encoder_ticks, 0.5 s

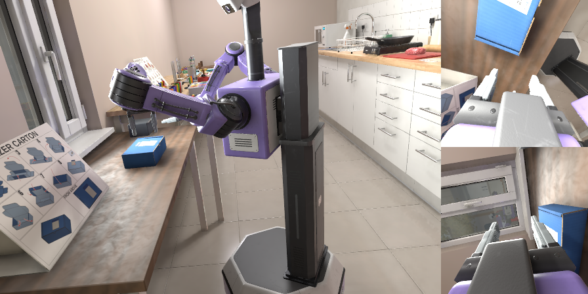R joints 129 24 54 130 -8 86 7, 528 -6 173, 96 26 -14, -12 -7 -99, 70. L joints 139 54 59 113 -26 -108 33, 435 216 162, 0 0 -100, -81 -59 0, 70. Torso joints 530. Base. Camera -388 1041 453, 49 -81 -33, -87 -48 -12
3511,2319,2662,3528,1954,3022,2125,70,3625,2658,2722,3339,1747,814,2423,70,530,0,0,2048

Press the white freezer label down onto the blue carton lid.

done
